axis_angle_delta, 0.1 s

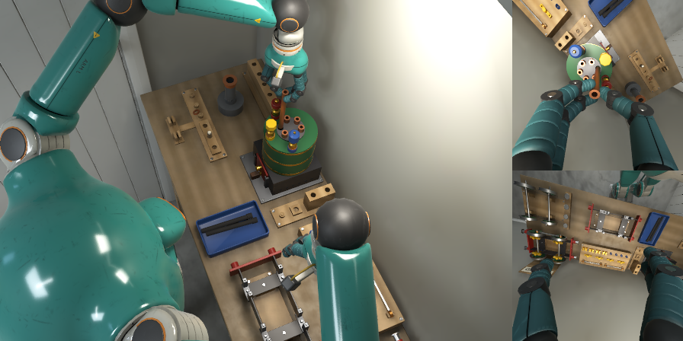R 295 -302 405, 1 -1 -100, 0 100 -1, 126, tips 0 -75 146, 12 74 147, -12 74 147. L 532 84 328, 1 -2 -100, -53 85 -2, 1, tips 0 10 145, 12 -11 146, -12 -6 146. Base. Camera 30 -445 1277, 31 38 -87, 80 -61 2

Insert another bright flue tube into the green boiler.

right position: 0.0 0.0 0.0; index: 0.0 0.0 0.0; middle: 0.0 0.0 0.0
left position: 0.0 0.0 -0.3; gripper: 0.0; thumb: 0.0 -0.8 -0.4; index: 0.0 0.9 -0.4; middle: 0.0 0.4 -0.1
